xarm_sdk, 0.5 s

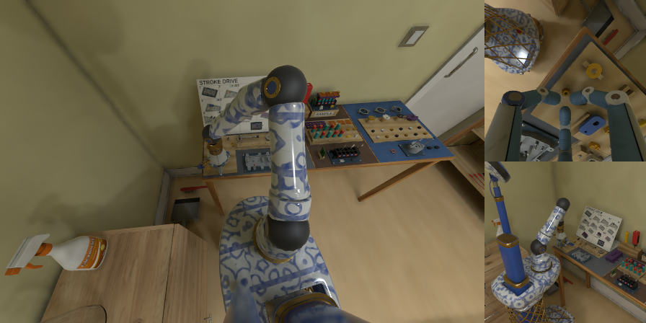R 438 140 23, 1 0 -100, 100 0 1, 17, tips 0 -16 133, 14 8 132, -14 8 133. Base. Head -14 57. Camera 8 134 728, 52 -13 -84, -25 -97 0
arm.set_servo_cartesian([438.0, 140.4, 22.6, 179.6, 0.1, 90.0])
arm.set_gripper_position(100)
arm.move_thumb(0.0, -16.3, 132.6)
arm.move_index(14.2, 7.9, 132.3)
arm.move_middle(-14.3, 8.1, 132.8)
base.move(0.0, 0.0, 0.0)
head.move(-14.4, 57.3)

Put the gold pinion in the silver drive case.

arm.set_servo_cartesian([437.4, 142.6, 13.5, 180.2, 0.3, 90.0])
arm.set_gripper_position(101)
arm.move_thumb(0.0, -16.6, 132.2)
arm.move_index(14.7, 8.0, 132.5)
arm.move_middle(-14.5, 8.1, 132.9)
head.move(-14.5, 57.3)
